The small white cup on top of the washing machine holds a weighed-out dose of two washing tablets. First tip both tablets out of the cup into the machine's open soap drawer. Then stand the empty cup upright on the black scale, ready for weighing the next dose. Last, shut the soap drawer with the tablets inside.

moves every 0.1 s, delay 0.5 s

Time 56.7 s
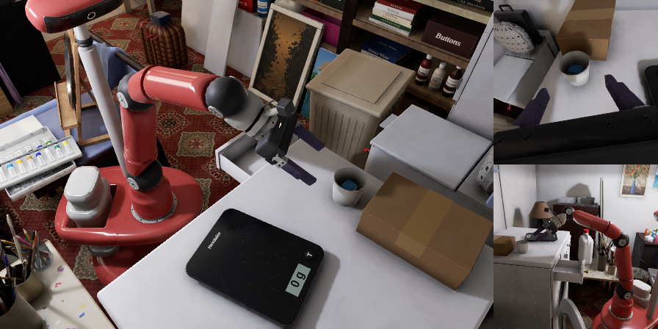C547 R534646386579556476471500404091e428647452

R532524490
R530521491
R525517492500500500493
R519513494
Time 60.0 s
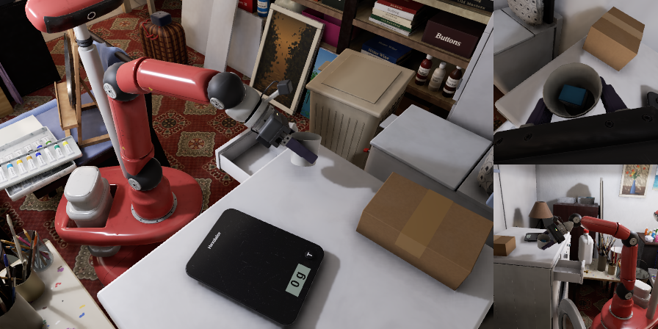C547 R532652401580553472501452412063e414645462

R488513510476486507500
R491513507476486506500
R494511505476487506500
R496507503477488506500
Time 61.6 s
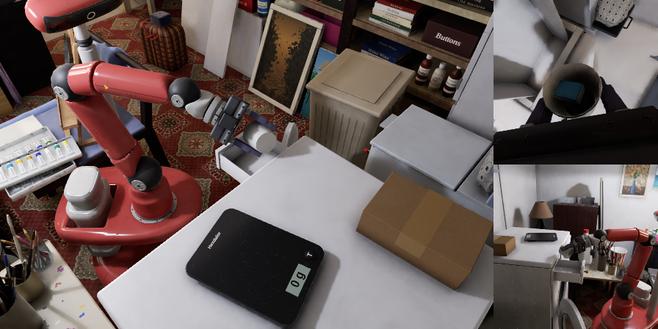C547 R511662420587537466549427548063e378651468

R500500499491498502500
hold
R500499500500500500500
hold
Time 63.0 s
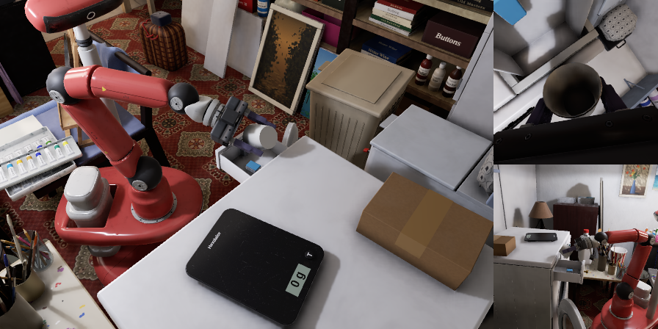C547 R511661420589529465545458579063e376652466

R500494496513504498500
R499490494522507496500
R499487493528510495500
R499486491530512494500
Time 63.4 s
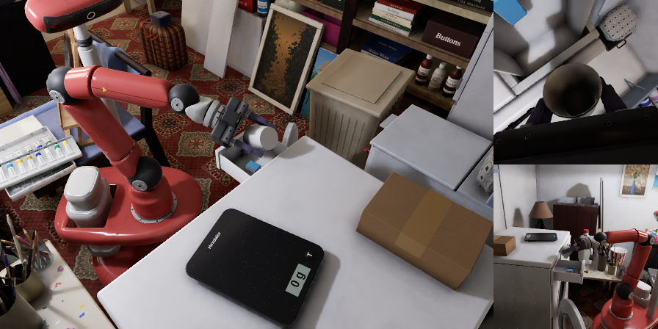C547 R511662419589529465545458579063e376652466

R499486489531513494500
R498487486531514493500
R498489482530515493500e513496500
R497490477529516492500
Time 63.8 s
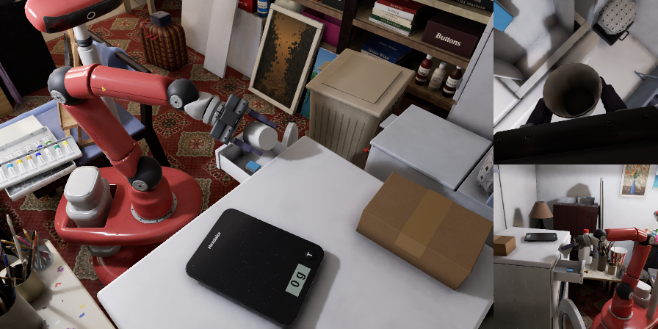C547 R511659418588534466548439563063e378651465

R496491472528517491500
R496492468528518490500
R496493466528518490500
R496494464527518490500
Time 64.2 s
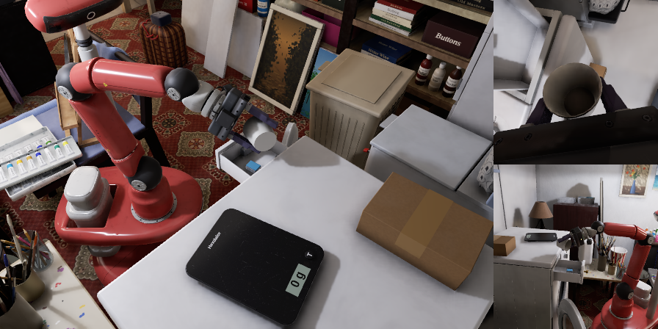C547 R510653413584542466549415518063e383649467

R495494463526519490500
R495495462526520489500
R495495461526520489500
R495496460525520489500
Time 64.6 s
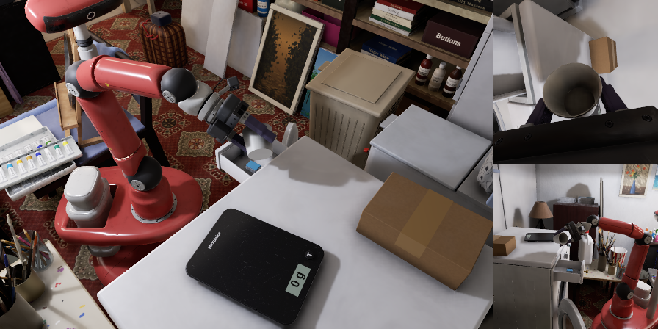C547 R509649401581546464536412469063e390648467

R495497459525520489500
R494498458524520489500
R494500456523520489500
R494501456522519489500
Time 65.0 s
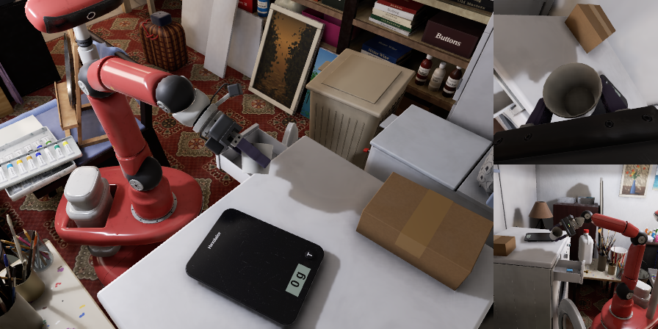C547 R507647385578549460509429430063e400646465

R494502456521519490500
R494505458518518491500
R494511460515515492500
R495516467510510494500
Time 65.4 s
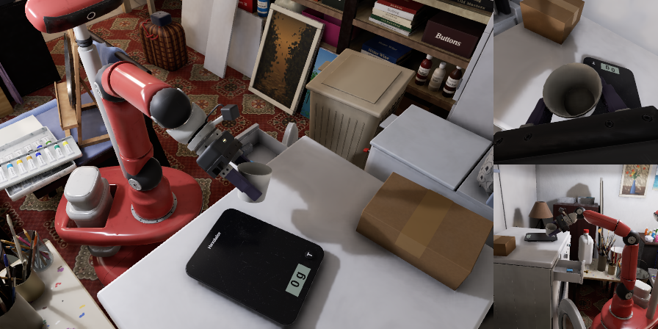C547 R505646367573553457476460411063e412645459

R496518478504505497500
R498517489
R499513496
R499509500500500500500
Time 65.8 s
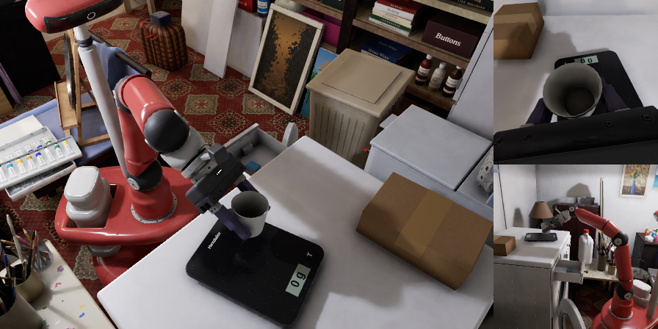C547 R503648348569556454449492414063e426648449

hold
hold
hold
R500501500500500500527
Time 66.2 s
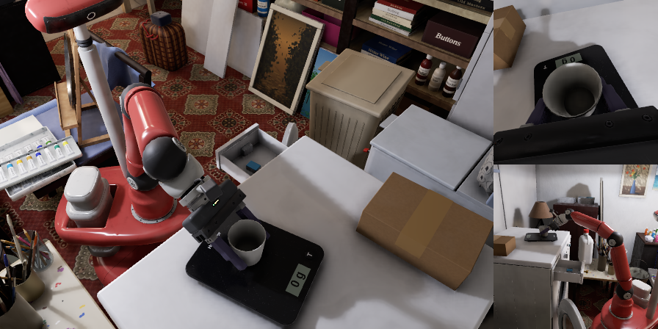C547 R502656339568556453443500418063e430650444

hold
hold
hold
R498497502
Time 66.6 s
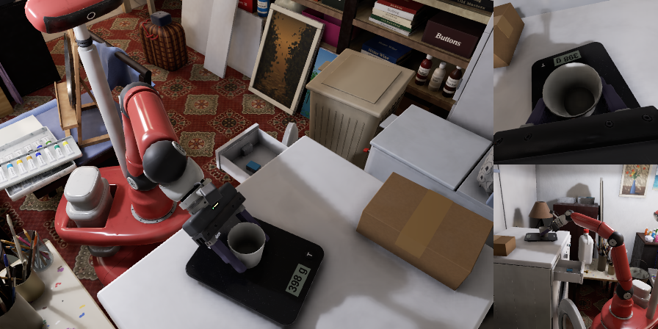C547 R502657340568556453443500418063e430649445

R490490507
R481483515500499500496
R473478525499498501500
R470479534498497501493
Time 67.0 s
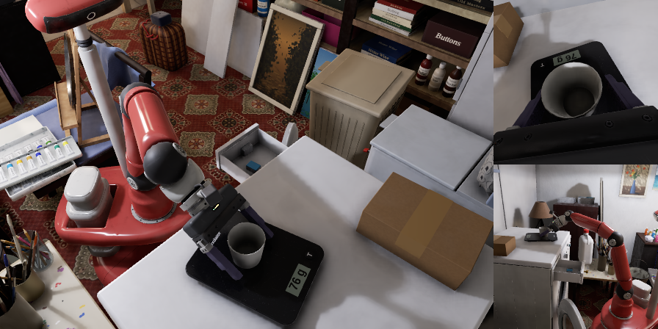C547 R502658339568556453443500418090e430649444

R473489545497495502500
R480500552496493503493
R485508555495491504500
R487512555495491504493
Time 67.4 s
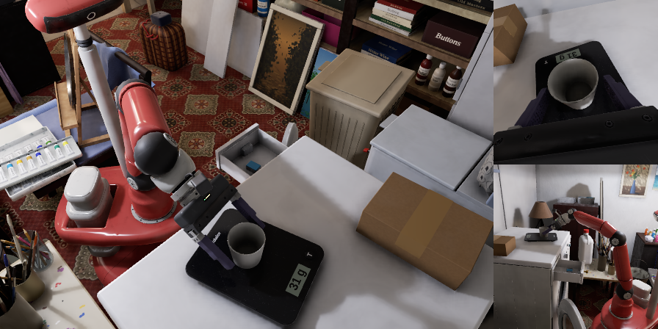C547 R497653343568556453443500418086e427648447

R488514555495491504500
R489514555495490504493
R489514555495490504500
R489514555495490504493e458515522
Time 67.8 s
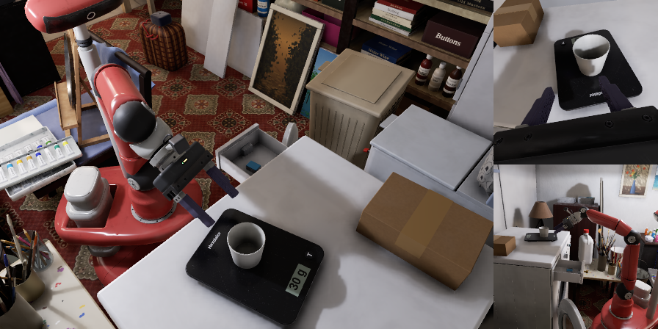C547 R486650363570556456451494413073e409645460

R490515555494490504500e459518520
R491516554494490504493e463519520
R492517554494490504500e467520520
R493518554495490503493
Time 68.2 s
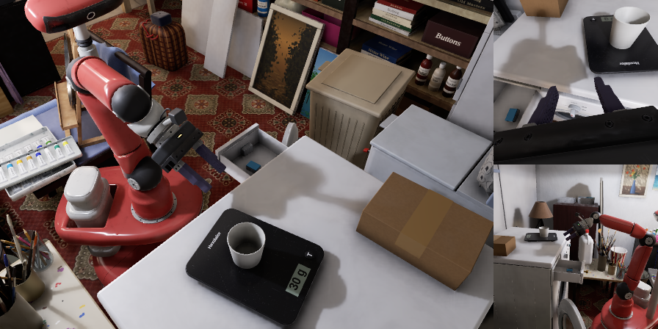C547 R481656387573556461464484408059e389648473

R496522553495490503500
R499525551494489503493
R502529547494489503500
R504532540495490503493e480516504
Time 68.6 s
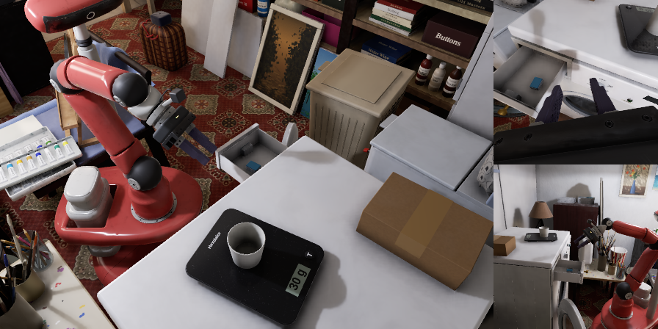C547 R476662410575557466478473406045e371656482

R506533525496494502500e487510500
R506530510498497501493
R505519502
R502506499500499500493
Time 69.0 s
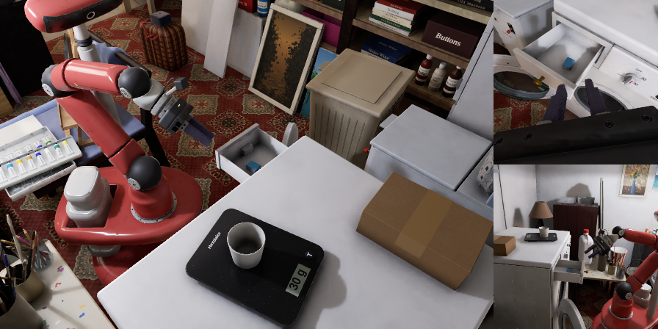C547 R474672433578557472494464407031e359665490

R501500499
R500500499501500500497
hold
R502500498500500501497
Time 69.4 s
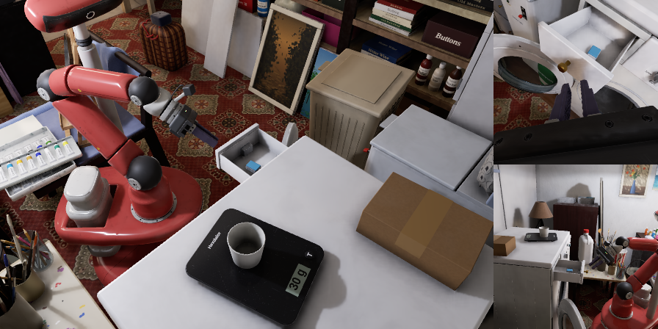C547 R476685442578557475502459409017e353670491

R509500491
R516500483500500500500
R519500479
R521500478
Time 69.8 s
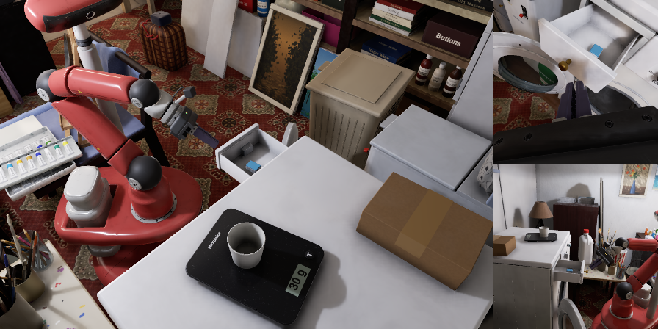C547 R476686442579557476502459409003e353670491

R525500474
R529500471
R530500469
R531500468
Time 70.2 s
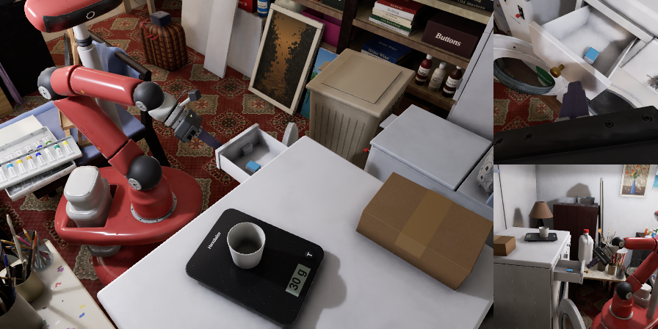C547 R481686438578558476502459409000e356666488

R529500470
R526500473
R520500479
R515500484
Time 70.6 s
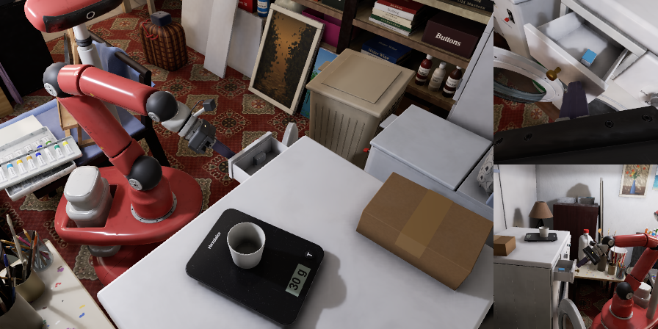C547 R492685427578558476502459409000e366658481

R511500488
R509500490
R508500492
hold
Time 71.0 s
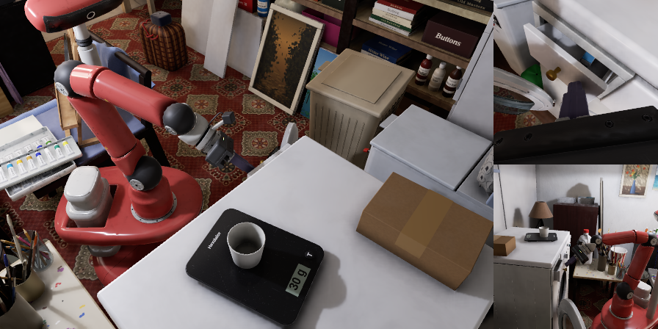C547 R503685415578558476502459409000e380650472

hold
R494499505499501499520
R482496517499501499540e475509513
R471489526500501499540e465514520
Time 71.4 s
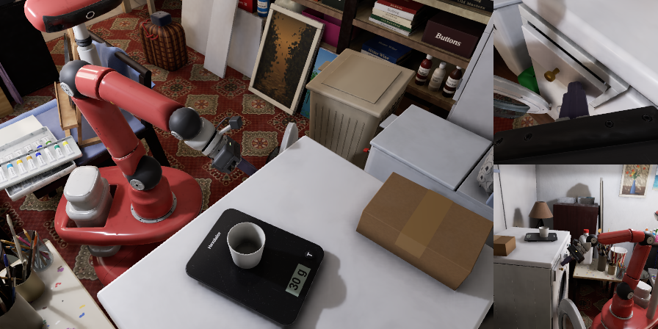C547 R507686412578558477503460409000e386648468

R467485533500500500540e464517524
R471484530500500500540e470517523
R478486522500500500540e478514518
R488492512500500501540e489507509
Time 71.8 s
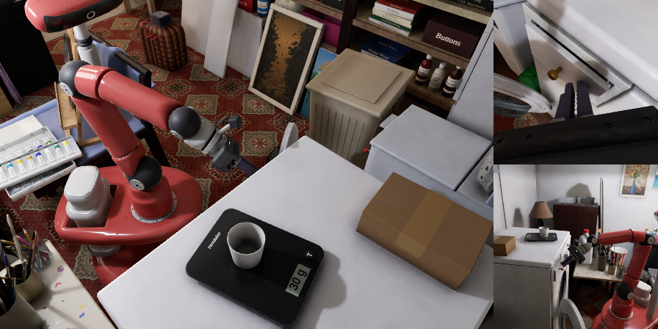C547 R505686414578558477503459409015e385649469

R496497504500500501531
hold
hold
R501501499
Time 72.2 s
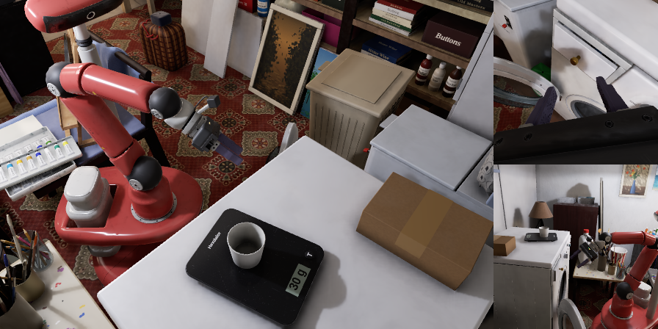C547 R492679426579557476502459409072e370655478

hold
hold
R501501499
hold
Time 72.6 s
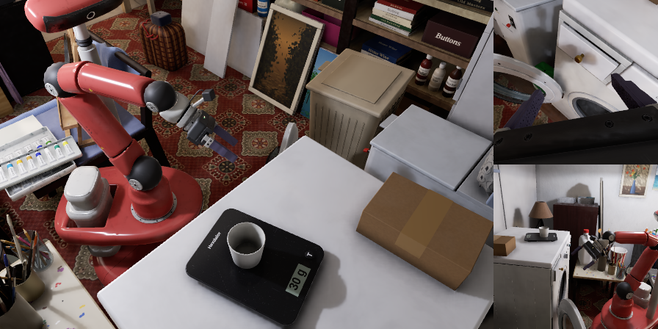C547 R490678428578558476502459409110e367657480

hold
R501500499
hold
hold
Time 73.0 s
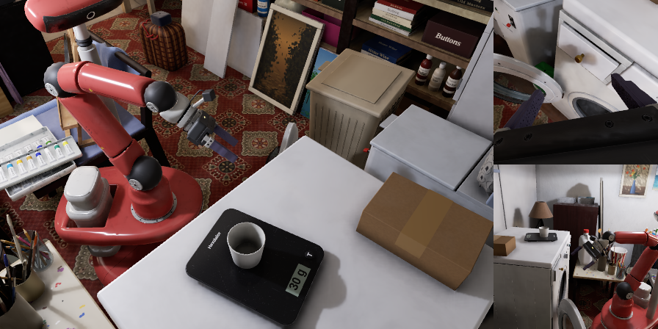C547 R490678428578558476502459409110e367657480

hold
hold
hold
hold
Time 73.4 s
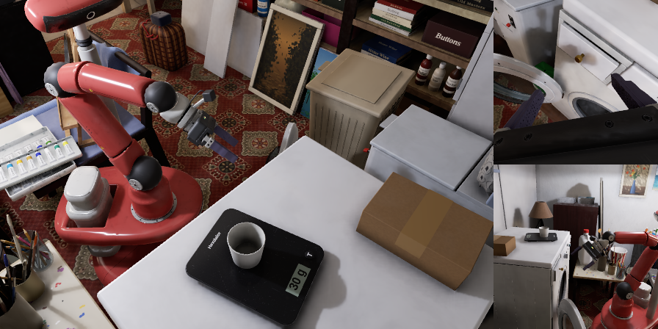C547 R490678428578558476502459409110e367657480

done
